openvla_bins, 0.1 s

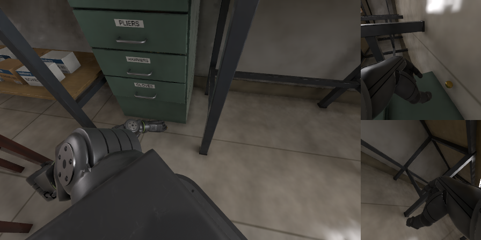R 578 148 294, 34 33 88, 66 -75 3, 42, tips 13 2 104, 13 77 105, 5 37 63, -8 34 56, -18 33 50. L -113 35 775, 17 -17 97, -98 -16 14, 23, tips 12 -15 104, 12 -64 105, 6 -37 62, -8 -34 55, -18 -33 50. Base. Head 48 50. Camera 713, 0 -64 -77

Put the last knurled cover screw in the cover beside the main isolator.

128 128 128 128 128 128 132 128 128 128 128 128 128 128 128 128 128 128 128 128 128 128 130 130 139 127 128 129 74 128 128 128 128 128 128 128 128 128 128 128 128 128 128 128 128 128 128 128 128
